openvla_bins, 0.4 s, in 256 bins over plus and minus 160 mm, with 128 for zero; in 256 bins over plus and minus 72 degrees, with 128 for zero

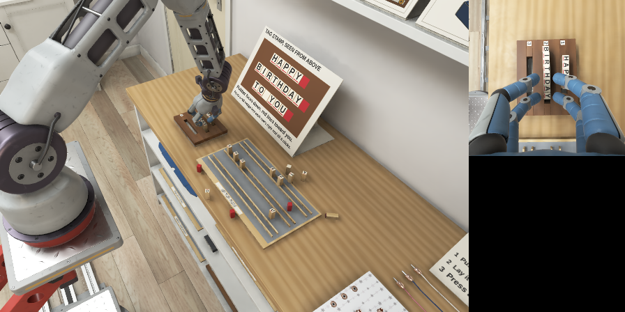R -112 -138 1205, -25 36 90, 85 -37 39, 20, tips 18 -18 147, 18 18 147, -18 18 147, -18 -18 147. Base. Camera 834, 1 -70 -72

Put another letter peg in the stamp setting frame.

156 135 105 128 139 139 42 128 128 128 128 128 128 128 128 128 128 128 128 128 128 128
